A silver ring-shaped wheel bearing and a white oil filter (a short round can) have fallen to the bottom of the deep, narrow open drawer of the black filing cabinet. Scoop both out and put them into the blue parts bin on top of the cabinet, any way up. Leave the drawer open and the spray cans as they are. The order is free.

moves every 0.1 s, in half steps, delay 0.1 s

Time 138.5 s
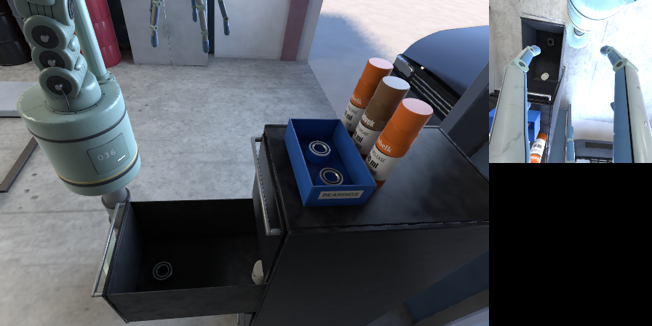C547 R471573427500600500564500577183t500400692i595469692m559581692r441581692l405469692e421500424

hold
R497516495t500506500i494502500m497495500r503495500l506502500
R492540485t500512500i489504500m493491500r507491500l511504500
R487568475500498500500t500511500i489503500m493491500r507491500l511503500
R485588468499496499500t500508500i490503500m494491500r506491500l510503500
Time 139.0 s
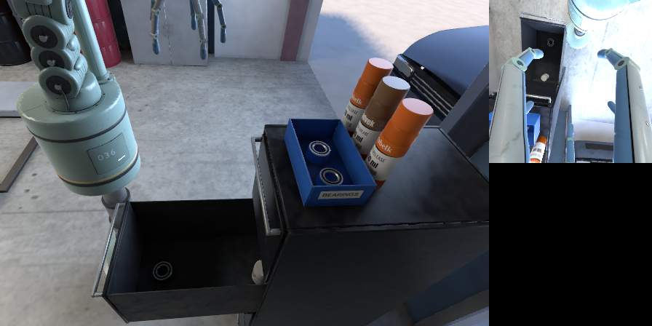C547 R469583423500600500563500577162t500413692i583473692m551570692r449570692l417473692e419502421

R484600464499492499500t500505500i490503500m494491500r506491500l510503500
R484600464499490499500t500505500i490503500m494491500r506491500l510503500
R484600464499488499500t500506500i490503500m494491500r506491500l510503500
R484600464497486497500t500508500i490503500m494491500r506491500l510503500
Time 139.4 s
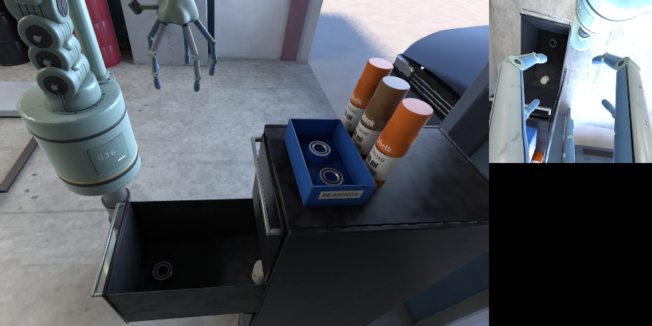C547 R466602417500600499558501581141t500419692i571477692m544560692r456560692l429477692e417508414

R482602463497486497500t500508500i490503500m494491500r507491500l511503500
R482602463497484497500t500509500i496501500m498497500r502497500l504501500
R482602463497484497500t500509500i496501500m498497500r502497500l504501500
R484600464496484499500t500509500
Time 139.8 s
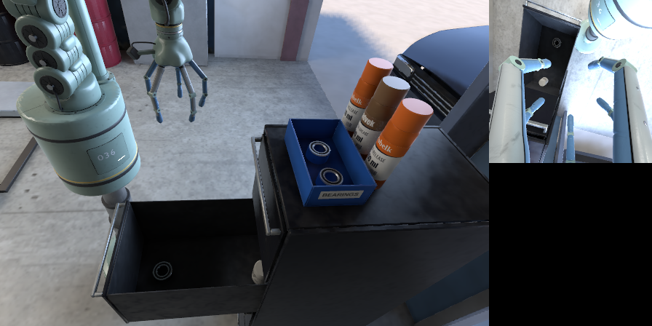C547 R463624409501600497549502587121t500432692i562480692m539553692r462553692l438480692e419516408

R482602463496482499500t500506500i485505499m490487499r510487499l516505499
R482602463497482497500t500499500i499500500m499499500r501499500l501500500
R482600463496482496500t500502500i497501500m498497500r502498500l503501500
R482602463494482498500t500501500i507498500m504506500r496506500l493498500
